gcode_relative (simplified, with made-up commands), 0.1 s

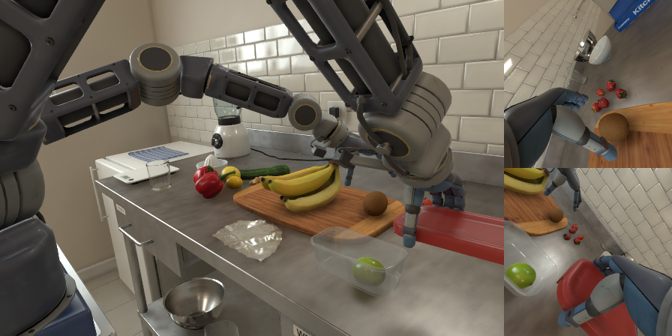R 697 -398 135, 9 3 -100, 100 3 9, 81, tips 14 -10 103, 17 96 99, 3 94 103, -11 95 99. L 898 -183 116, 26 -4 -97, -64 74 -20, 81, tips 12 11 103, 18 -90 104, 4 -90 106, -11 -90 102. Camera 224 -598 370, 60 75 -27, 76 -64 -8

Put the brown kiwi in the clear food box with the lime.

T1 G91 G1 X0.0 Y0.0 Z0.0 A0.0 B0.0 C0.0 S77.0
T2 G91 G1 X5.5 Y0.1 Z-2.3 A1.4 B-0.8 C-0.7 S80.6
